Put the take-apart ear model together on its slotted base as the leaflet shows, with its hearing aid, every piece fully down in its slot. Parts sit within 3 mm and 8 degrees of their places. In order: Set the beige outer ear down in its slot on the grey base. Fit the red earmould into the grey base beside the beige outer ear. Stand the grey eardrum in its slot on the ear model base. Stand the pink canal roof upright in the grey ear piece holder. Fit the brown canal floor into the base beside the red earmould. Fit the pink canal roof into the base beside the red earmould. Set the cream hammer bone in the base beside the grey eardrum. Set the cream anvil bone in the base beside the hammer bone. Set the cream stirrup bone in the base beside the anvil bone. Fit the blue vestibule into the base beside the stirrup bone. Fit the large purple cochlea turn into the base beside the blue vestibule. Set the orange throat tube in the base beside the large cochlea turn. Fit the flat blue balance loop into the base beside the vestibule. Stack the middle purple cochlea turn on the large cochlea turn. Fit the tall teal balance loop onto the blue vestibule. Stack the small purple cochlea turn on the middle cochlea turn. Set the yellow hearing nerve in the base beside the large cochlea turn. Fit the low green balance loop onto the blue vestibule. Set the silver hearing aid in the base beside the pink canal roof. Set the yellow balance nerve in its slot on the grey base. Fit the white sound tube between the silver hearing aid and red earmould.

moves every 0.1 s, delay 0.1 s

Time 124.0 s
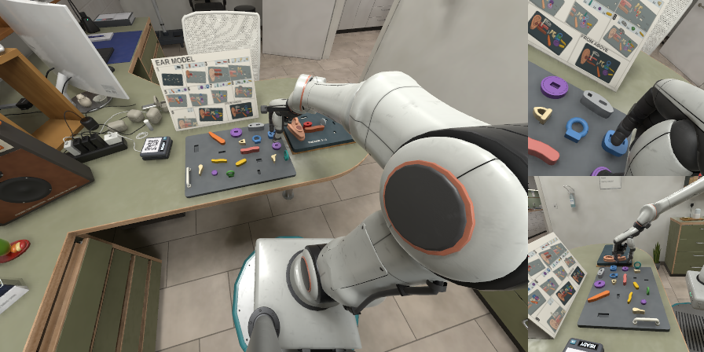C556 R505629388487599500481498598022t521536676i521597678m509561605r486557594l470555584e539529260

R462508484499499504500
R472512488
R484513493499500502500
R493510497
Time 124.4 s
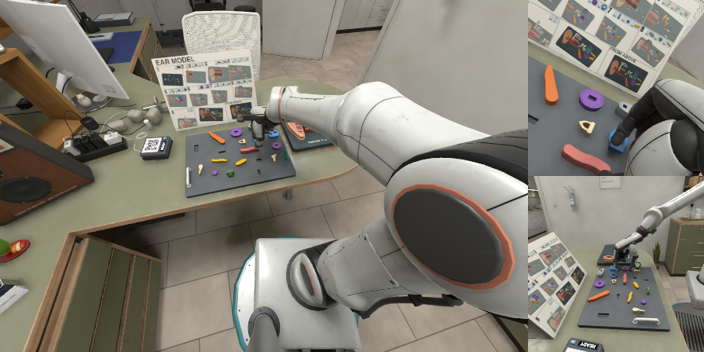C556 R490634382484599499481498598022t521536676i521597678m509561605r486557594l470555584e539529260

R499506499
hold
hold
hold
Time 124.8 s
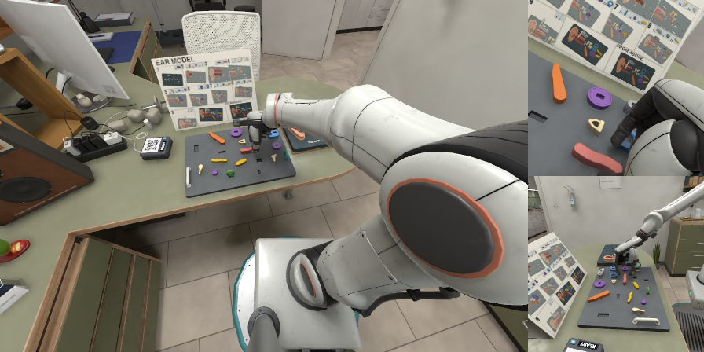C556 R489636381483598498481498598022t521536676i521597678m509561605r486557594l470555584e539529261

hold
hold
R501499500
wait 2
Rt500501501i500497500
R501500500t500504501i500495500
Ri500495500
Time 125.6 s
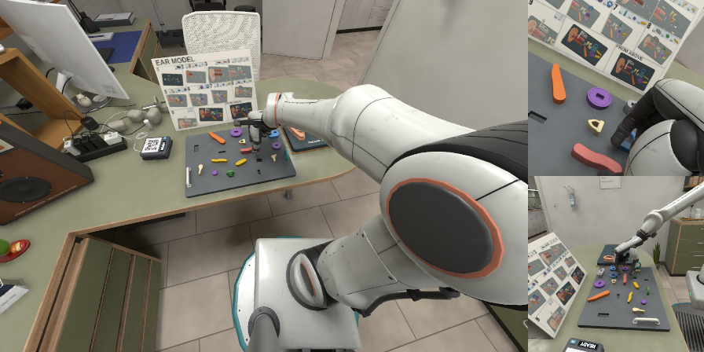C556 R489636381483598498481498598020t521537677i521595678m509561605r486557594l470555584e539529261

R501500499t500506500i500494500
Rt500503499i500497499
Rt501508498i501492498m500500498r500501498l500500498
R500500500t500501500i500498500m500501500r500501500l501500500
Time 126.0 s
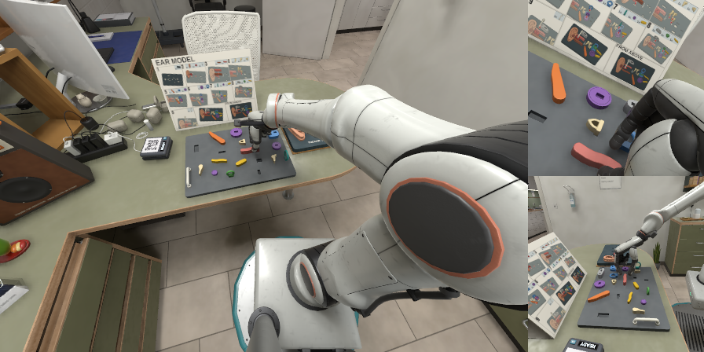C556 R489636381483598498481498598009t522545676i522588677m509562604r486557593l470555583e539529261

R500505500t501505499i501494499m500500498r500500499l500500499
R500510500500500501500t501509498i502491498m499500496r500500496l501501497
R500512500t500499500i500502500m499500501r500500501l500500501
R501509500t499498501i498503501m500500503
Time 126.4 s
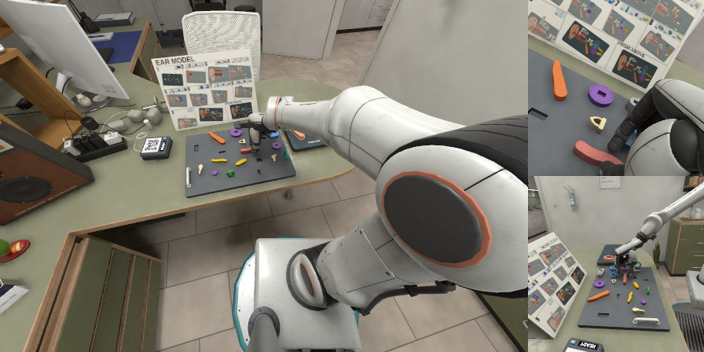C556 R489640382482598498481498598004t522548675i523584677m508562603r486557592l470556583e538529263

R501506499t499494502i498507502
R501503499t500503500i500497500m501500500r500500499l500500499
Rt501508498i501493498m500500496r500500496l501501497
Rt500505500i500497500m500500501r499500500l501500500
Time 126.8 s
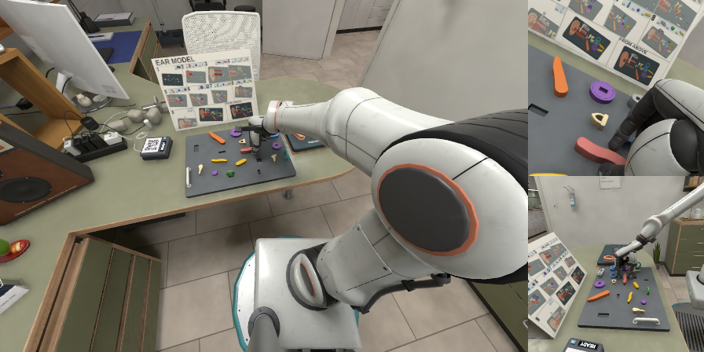C556 R489641381482598498481498598003t522548676i523584677m509562604r486557592l470556583e538529264

Rt499498501i499503501m500500502r500500502l500500502
Rt500502499i500498499m500500501r500500501l500500501
Rt501510497i502489497m500500495r500500496l500500497
Rt501515496i502486496l501501496
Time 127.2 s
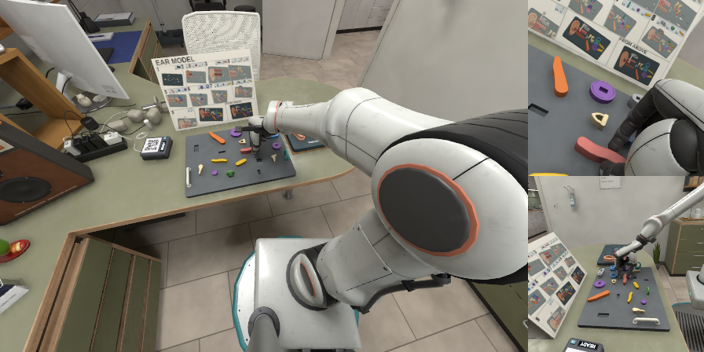C556 R489641381482598498481498598001t522550676i523583677m509562604r486557592l470556583e538529264

R500498500m500500495r500500496l501501496
R500494500m500500495r500500496l501501496
R501489500i502488496r500501496
R503482500m500500496r500501496l500501497
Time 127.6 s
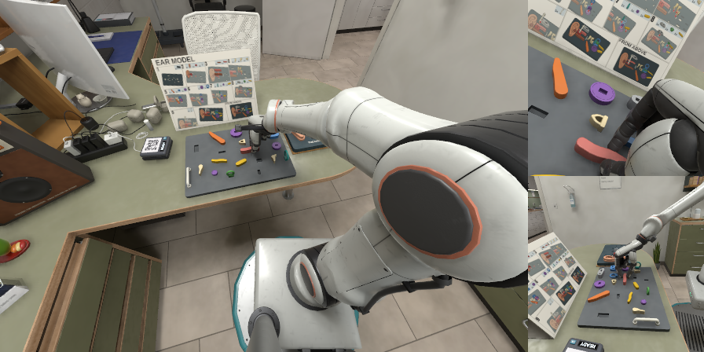C556 R489638382482598498481498598000t521551676i522583677m509562597r486558586l470557578e538529263

R505477501m500500496r500501496l500501497
R512473507
R521474512m500500496r499501496l500501497
R532479519m500501496l500501497
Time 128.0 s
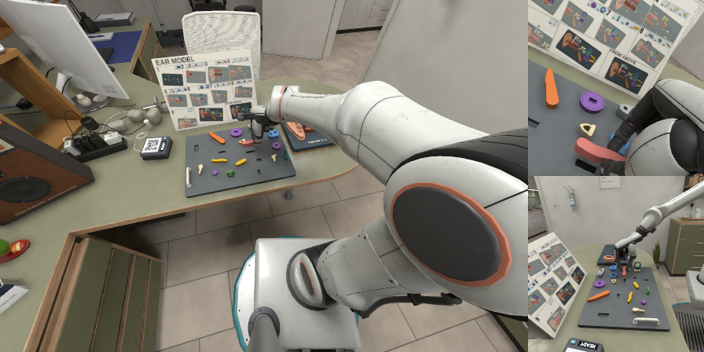C556 R494629384482598499481498598000t521551676i523583677m510562593r486558582l469558575e539529260

R540485524
R545493527m500501498r500502499l500501499
R546498528
R547500528
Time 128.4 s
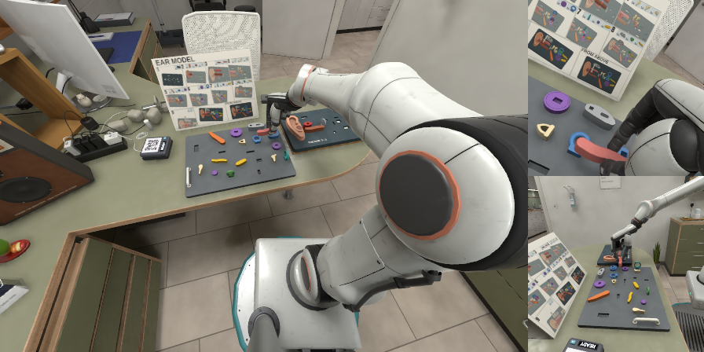C556 R515625397481598498480498598001t521551676i523583677m510564590r486560580l469560572e539529267

R547499528500500499500
R547499528500499499500
R546500528
R547500527
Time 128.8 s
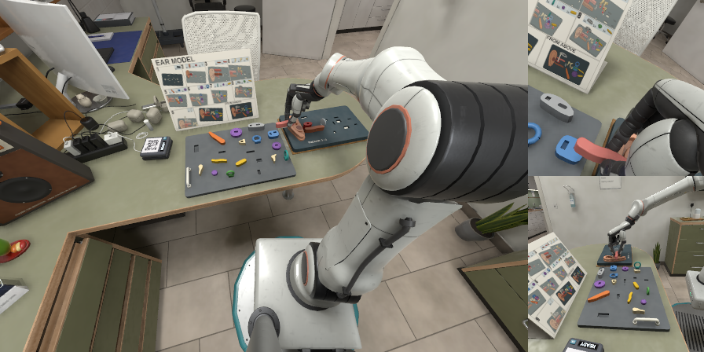C556 R535625409482598497479499598001t521551676i523583677m510564590r486560580l469560572e542531281

R546499527
R545500527
R542502525
R534507520500500500500
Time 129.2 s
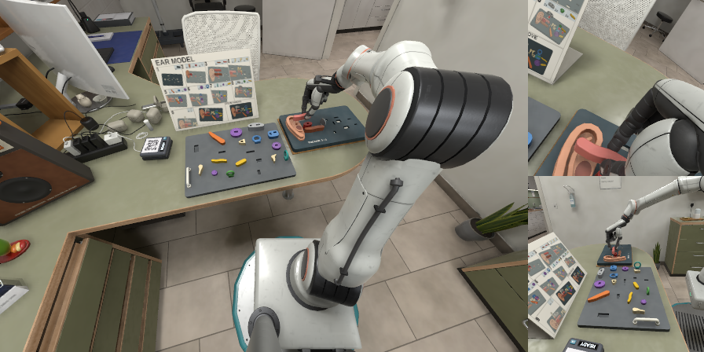C556 R554626421481598497479499598001t521551676i523583677m510564590r486560580l469560572e548536294

R525512514
R514513508
R507509503
R501503500
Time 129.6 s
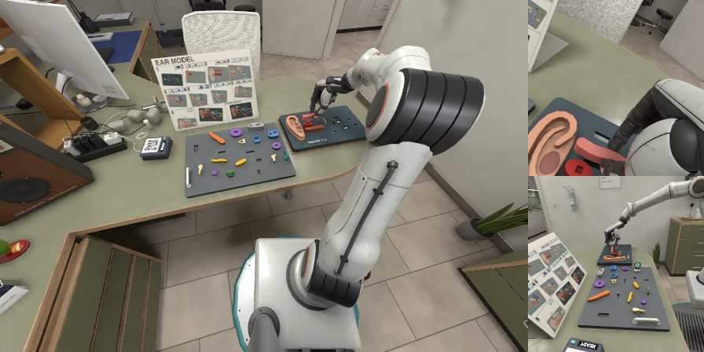C556 R560631424481598496479500598001t521551676i523583677m510564590r486560580l469560572e552540300

hold
hold
hold
hold
R500499499501500500500
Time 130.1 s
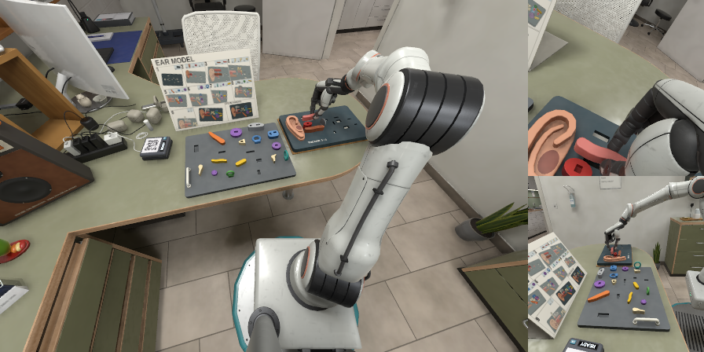C556 R560631424481598497479499598001t521551676i523583677m510564590r486560580l469560572e552540300

R499499499
hold
Rt502512496r499501499
hold
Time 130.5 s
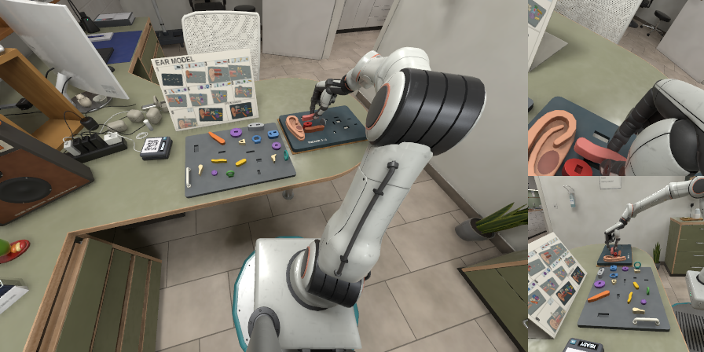C556 R560631424482598498479498598001t521551676i523583677m510564590r486560580l469560572e552539300

hold
R500501499500501500500
R500503498500502501500
R499504498500502502500
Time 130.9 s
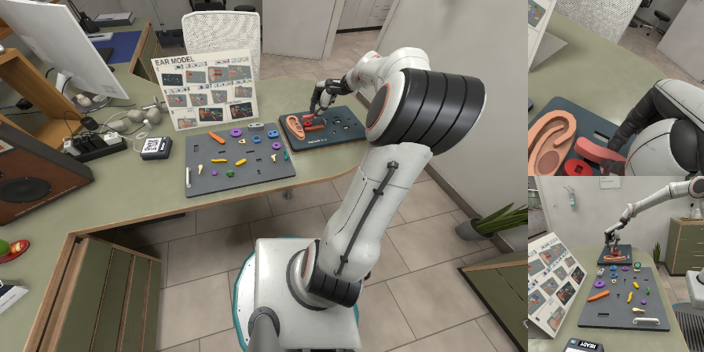C556 R560632424481598498480499598001t522551676i523583677m510564590r485561579l468560572e552539300

R500503499
R501504500
R500504499
R500504499
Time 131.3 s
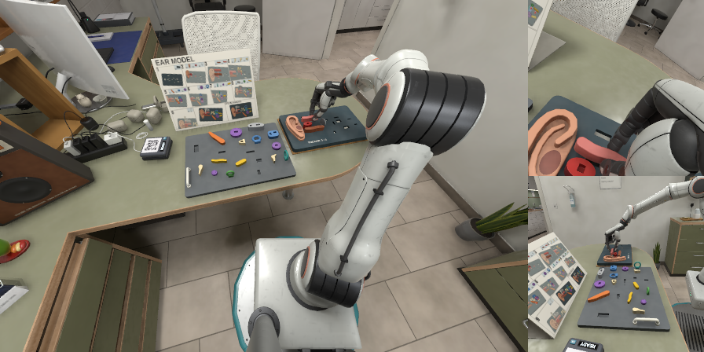C556 R560634424480598498481498598001t522551676i523583677m510564590r485561579l468560572e552540300

R500504499
R500505499
R500505499
R500504499
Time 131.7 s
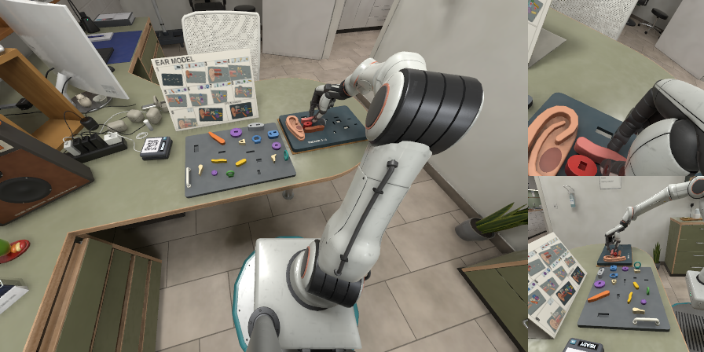C556 R560636424480598498481498598001t522551676i523583677m510564590r485561579l468560572e552540301

R500504499
R500504499
R500504499
R500503499
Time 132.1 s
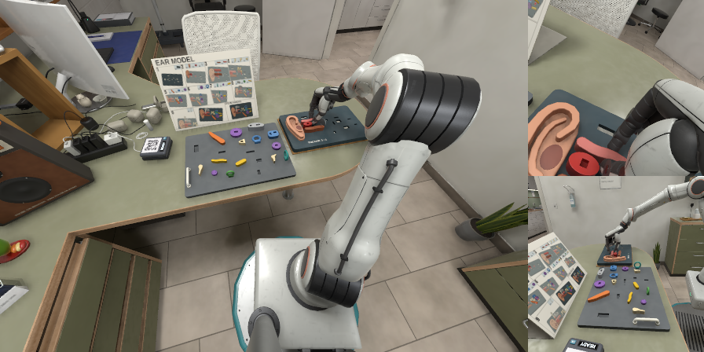C556 R560638424480598498481498598001t522551676i523583677m510564590r485561579l468560572e552540301

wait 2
R500501499t501506498i501494498
R500500499t500501500i500500501
Rt500499500i500501500
Rt500499500i500502500
Rt500498500
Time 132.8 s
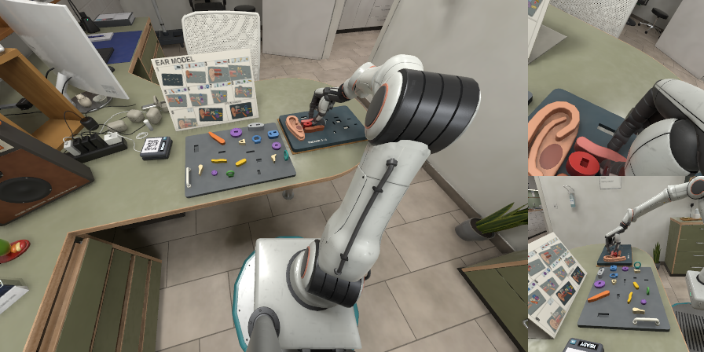C556 R560639424480598498481498598004t522549676i523585678m510564589r485561579l468560572e552540302

hold
R500498499
R500494499
R500489499t500498500i499502500
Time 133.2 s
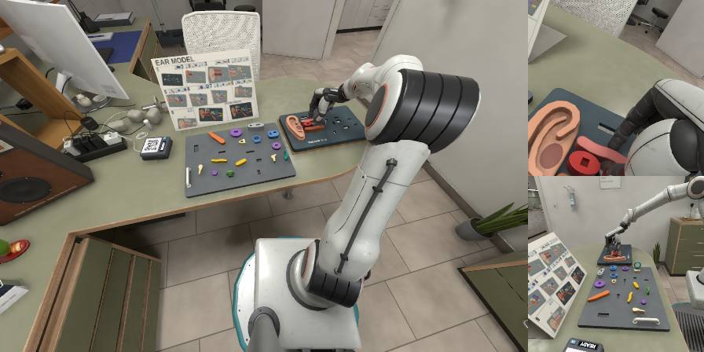C556 R560638424480598498481498598005t522548676i523585678m510564589r485561579l468560572e552540301

R500483499t500491500i499509500m500499506r500498505l501497503
R499481499t500489500i499511500r501498505l500498504
R495483496499502500500m499499511r501496506l500497508
R488487493498504499500r501499507l500499505
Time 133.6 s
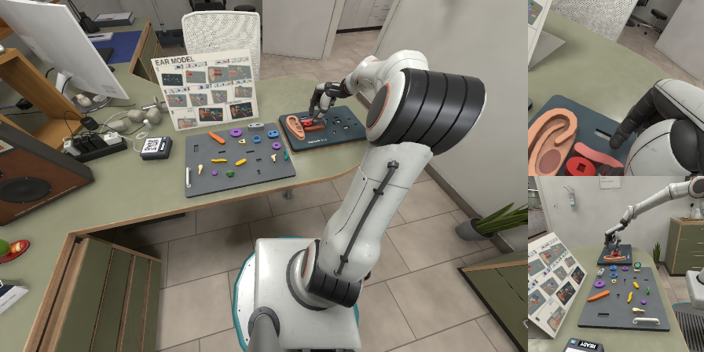C556 R559631423480598498483499598020t521538676i522596678m509562597r486558585l468557577e551539299

R477493487497508498500m499500507r500499506l501500503
R468497482496512498500r500500506l501500502
R461498478496514498500m500500503l501500502
R460498478495514497500m500500503r500500503l500500502
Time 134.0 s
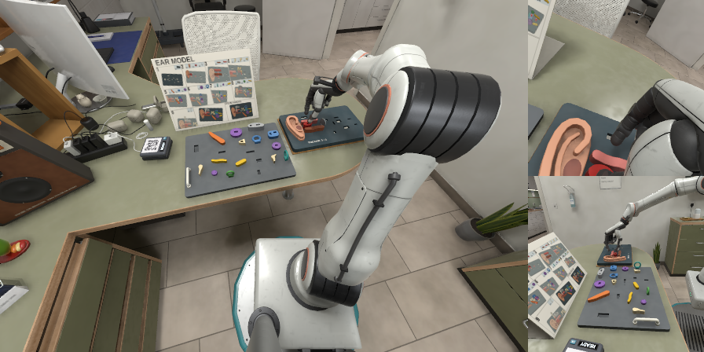C556 R546629416481598496499504600022t521537676i522597678m509562603r486557592l469556581e544534289

R459499478495513496500t500499500l500500502
R459499478495513495500
R459499478495514495500
R458499478496514495500l501499501
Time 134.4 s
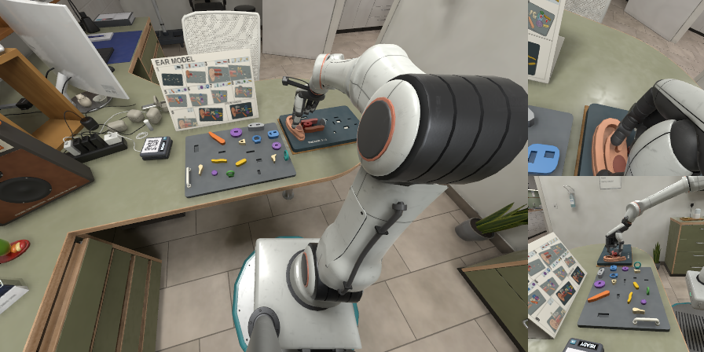C556 R531629408485599493518510598022t521536676i522597678m509562605r486557594l469556583e538531279

R458499477496514494500
R455499475496515494500l501499501
R452500474497516493500
R450499473498517493500
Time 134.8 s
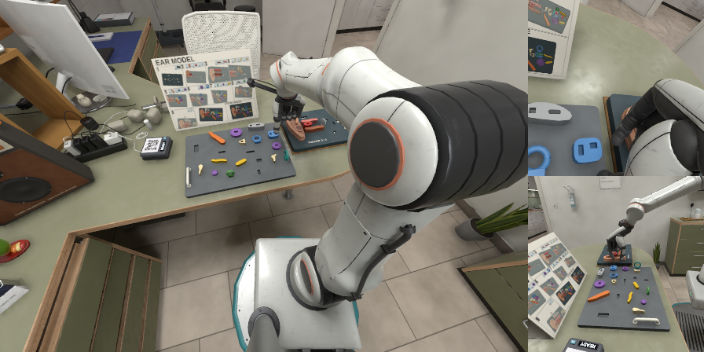C556 R509629397493599491544511589022t521536676i522597678m509562605r486557594l470555584e534530276

R450499473498517493500
R450500473498517494500
R450501473499517494500
R451500472500516495500
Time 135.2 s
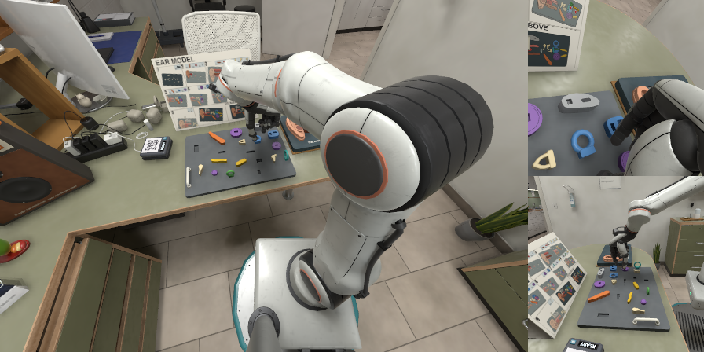C556 R488629385500600493566505575022t521536676i522597678m509562605r486557594l470555584e526532279

R451500472500517496500
R450500472500517497500
R450501472501517498500
R452501472502517499500
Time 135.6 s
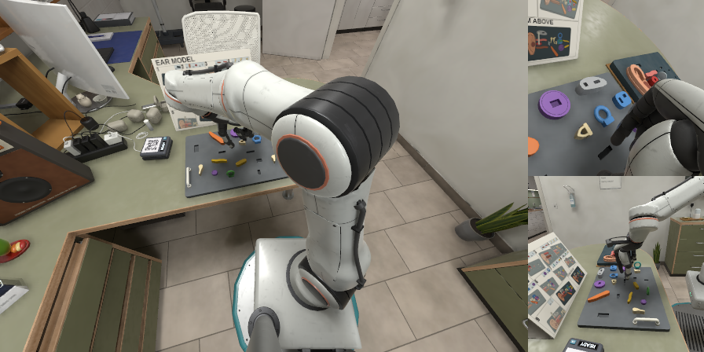C556 R467623371504600497584499555022t521536676i522597678m509562605r486557594l470555584e512532282

R452501471502518500500
R452501472501518501500
R453502473501517502500
R461507477500514503500
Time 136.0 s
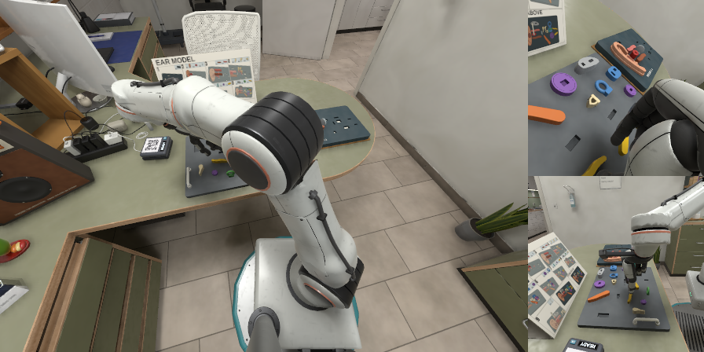C556 R446624360504600501595496531022t521536676i522597678m509562605r486557594l470555584e498540286

R471512482500511503500
R483513489499506502500
R492511494499503502500
R498506498
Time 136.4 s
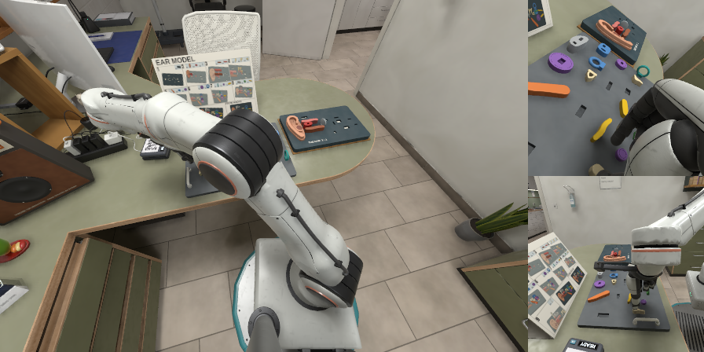C556 R437628355502600502598498520022t521536676i522597678m509562605r486557594l470555584e491545287

R500502499499500501500
hold
hold
hold
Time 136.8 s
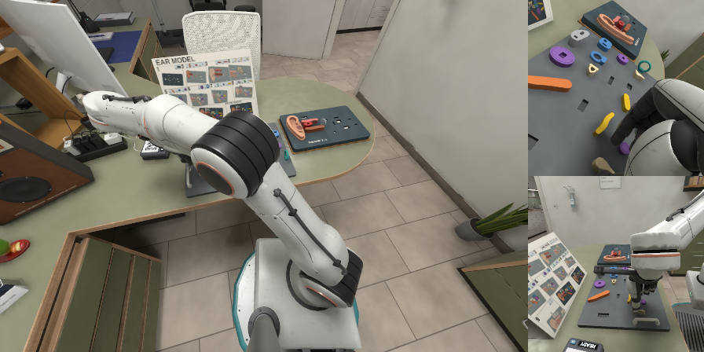C556 R437629355501600501598499520022t521536676i522597678m509562605r486557594l470555584e491545287

hold
hold
R502499500
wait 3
R501502499t500503500i499497500
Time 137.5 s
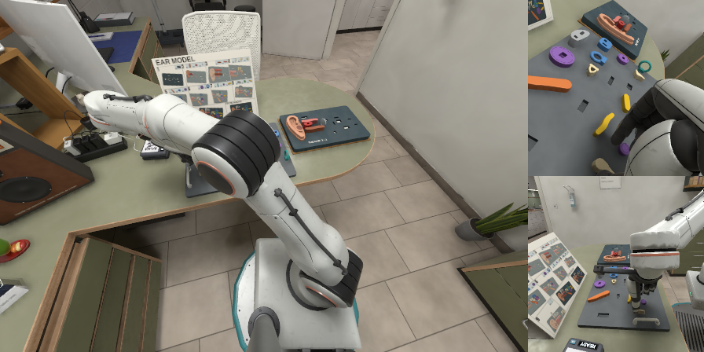C556 R437629355501600501598499520022t521536676i522597678m509562605r486557594l470555584e491545287

R501506499
R500511499i500496500
R500514499499499499500t500503500i500496500
R500514498i500496500
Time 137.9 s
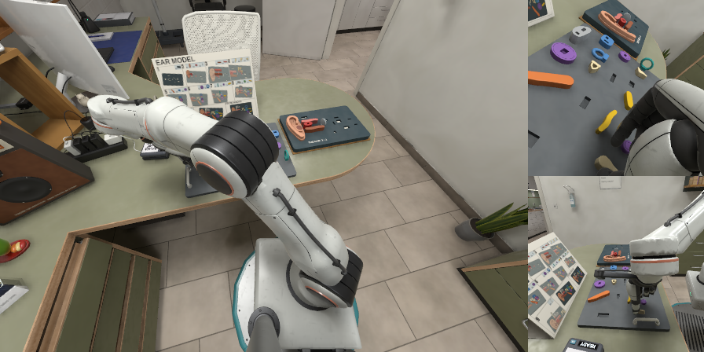C556 R437634355502600500598498521017t521539676i522594678m509562605r486557594l470555584e490546288

R501511499500500500500i500496500
R501506499t500502500i500496500
Rt500503500i500496500
Ri500495500
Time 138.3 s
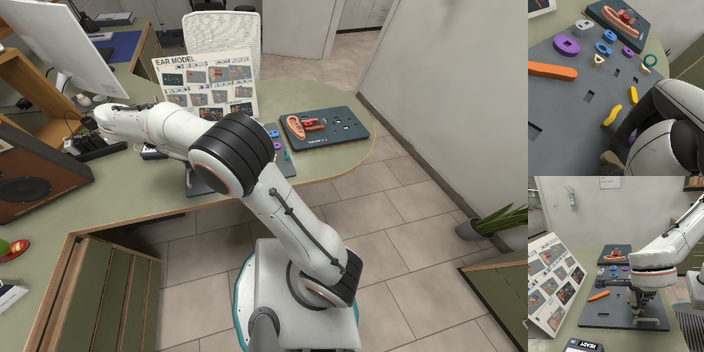C556 R437637354502600500598498521012t522542676i522589678m509562605r486557594l470555584e489546288

R501499500t499503500i500495500
Rt499503501i500495500
Rt500503501i501495500
Rt500504500i500495500
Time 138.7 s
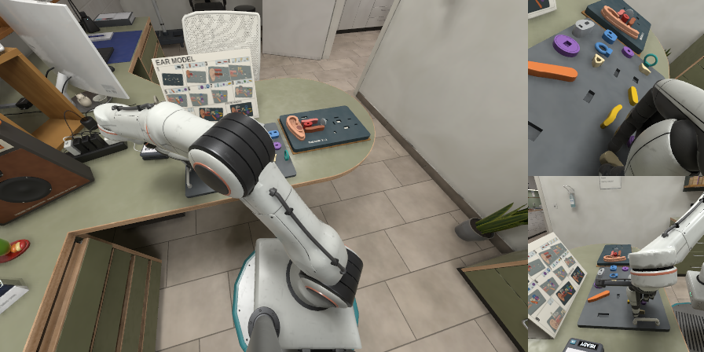C556 R437637354502600500598498521006t521546677i523583678m509562606r486557594l470555584e489546288

Rt500506500i500495500
Rt500503499i500497499
Rt501508498i501493497m500500497r499500497l500501498
Rt501512496i502488495m500499495r500500496l501500496
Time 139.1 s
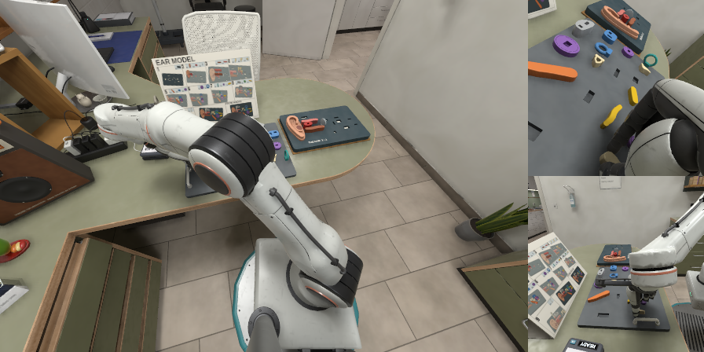C556 R437637354502600500598498521003t521547677i523582678m509562604r486557592l470556583e489546288

Rt501514496i502487496r500500496l501501496
Rt501514496i502486496m500500495r500500496l501501496
Rm500500495r500500496l501501496
Rt502514496r500500496
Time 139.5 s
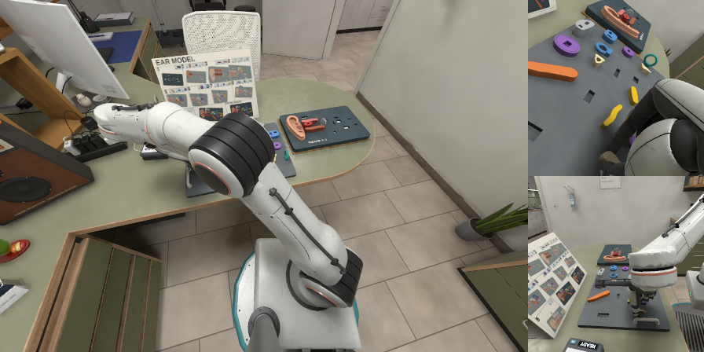C556 R437637354502600500598498521002t521548677i523581678m509562598r486557587l470557578e489546288

Rt502515496i503486495m500500496r500501496l500501497
R500494499m500500496r499501496l500501497
R501488500m500500496r499501496l500501497
R502481500i502485495m500500496r499501497l500501497
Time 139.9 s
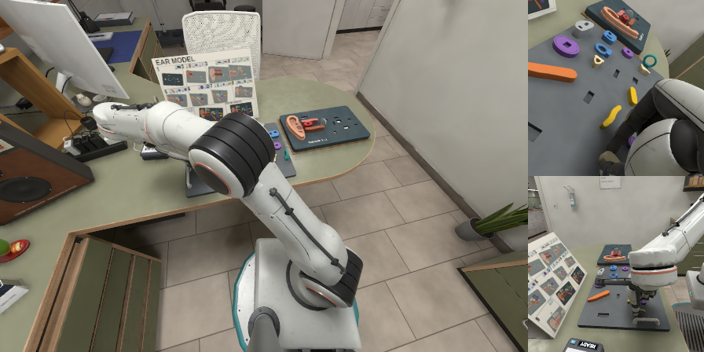C556 R437634354502600500598498521002t521548677i524581678m509562593r486558582l470558574e490546288

R505476501
R513473506m500501497r500502498l500501498
R523473511
R535477517m500502498r500502499
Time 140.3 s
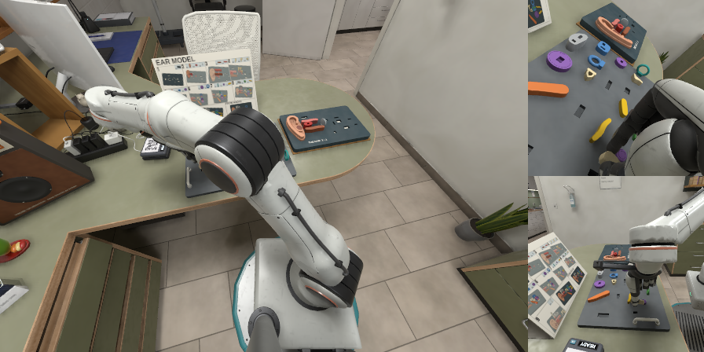C556 R444623358501600500598499521003t521548677i523581678m509563590r486559580l469559572e495542287

R543483521
R548491524r499502499
R549497525
R549499525
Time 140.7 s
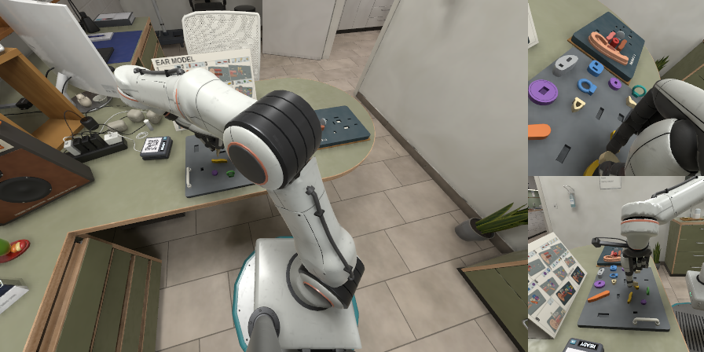C556 R462620367501600500598499521003t521548677i523581678m509564589r485561579l469559572e506536287

R549499525
R550500525
R550500525
R549499524501501499500
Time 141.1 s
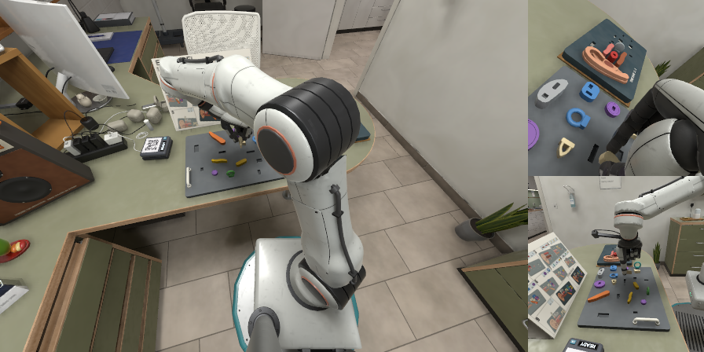C556 R483620378501600499598499521003t521548677i523581678m509564589r485561579l469559572e515533287

R550499525
R549500525
R549500525
R549499525
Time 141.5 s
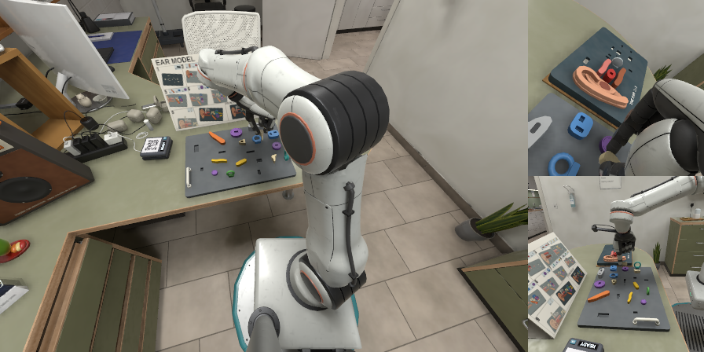C556 R507620390501600499598499520003t521548677i523581678m509564589r485561579l469559572e521532289

R550499525
R550499525
R550500525
R550500525
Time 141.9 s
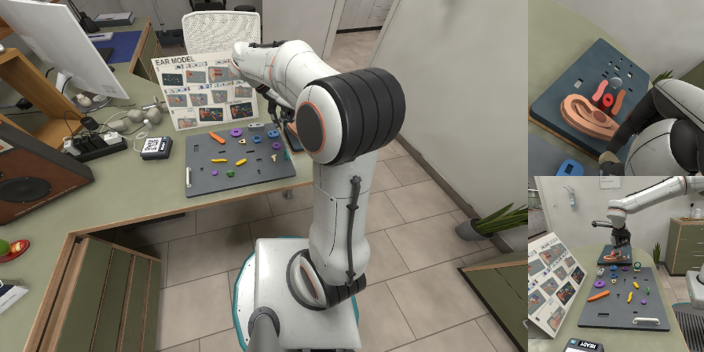C556 R525625403501600499598499520003t521548677i523581678m509564589r485561579l469559572e526537296

R549499525
R549499525
R550499526
R549500526502500499500
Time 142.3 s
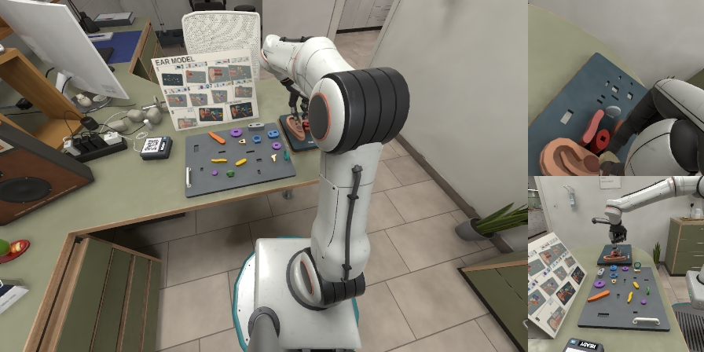C556 R547625414501600499598500520003t521548677i523581678m509564589r485561579l469559572e531540302

R549499526
R548500524
R545501523
R537506519
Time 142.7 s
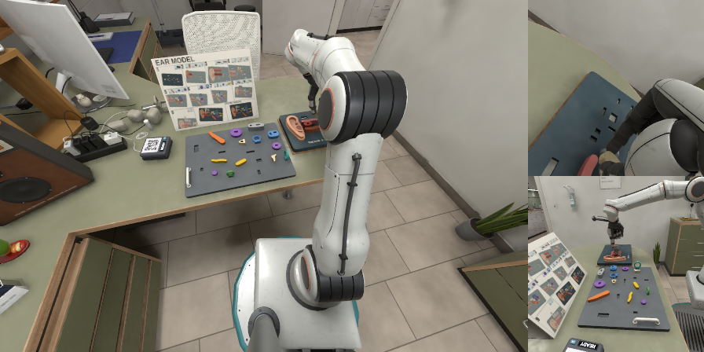C556 R569625426501600500598499520003t521548677i523581678m509564589r485561579l469559572e537544310

R527511514
R515516508
R506518504
R501516501
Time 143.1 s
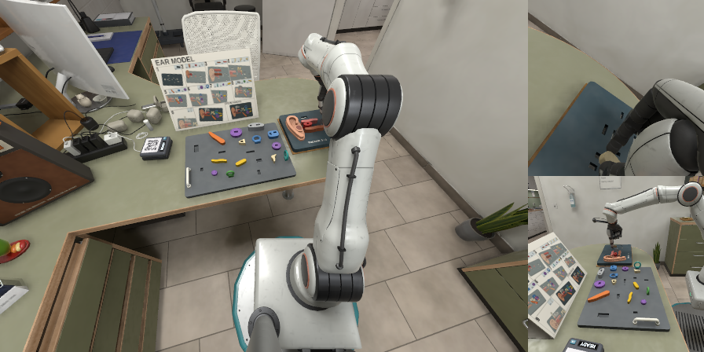C556 R575632429501600500598499521003t521548677i523581678m509564589r485561579l469559572e540548314

R500512500
R500506499501501500500
hold
hold
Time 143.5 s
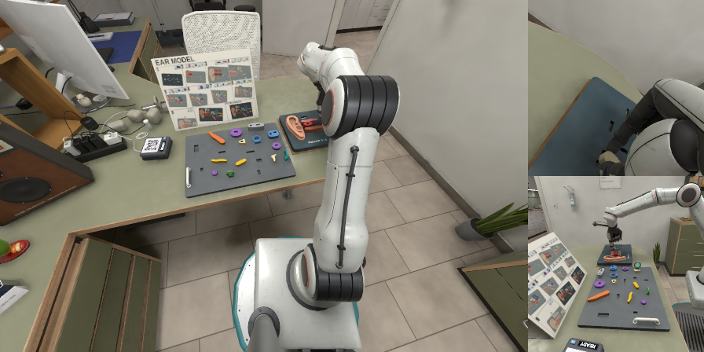C556 R575635429501600501598499520003t521548677i523581678m509564589r485561579l469559572e540548315

hold
Rt503515496
hold
R499499499
hold
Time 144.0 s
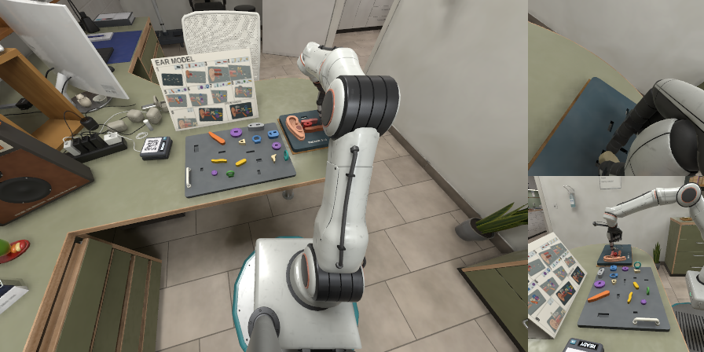C556 R575635429501600501598499520003t522548677i523581678m509564589r485561579l469559572e540548315

hold
hold
R500500500t501515495
R500503500499500500500
R500504499
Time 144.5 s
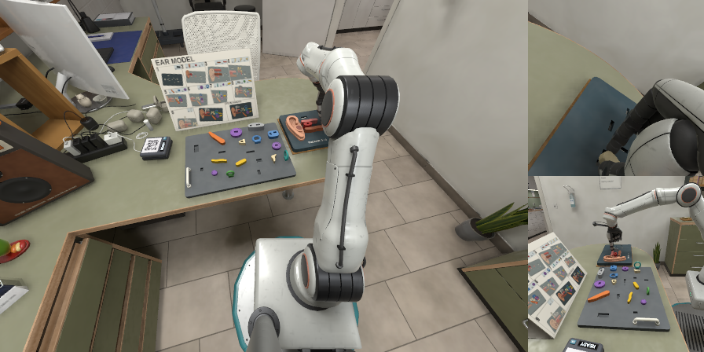C556 R575636429501600501598499520003t522548677i523581678m509564589r485561579l469559572e540549316

R500504499
R500504499
R500505499
R500504499
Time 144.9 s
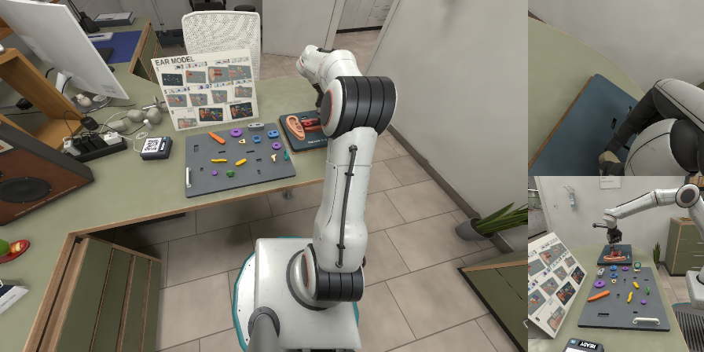C556 R575638429501600500598499520003t522548676i523581678m509564589r485561579l469559572e540549316

R501503499
R501503499
hold
hold
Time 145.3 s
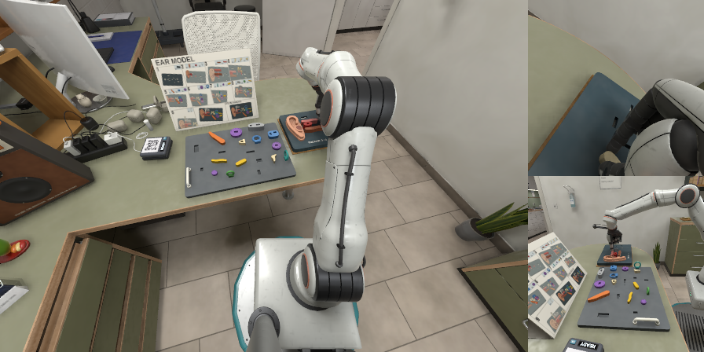C556 R575639429501600500598499520003t522548676i523581678m509564589r485561579l469559572e540549316

R500501499t501512497i501489496
R500500499t500504499i500496499
Rt500499500i500501500
Rt500499500
Rt500498500i500502500
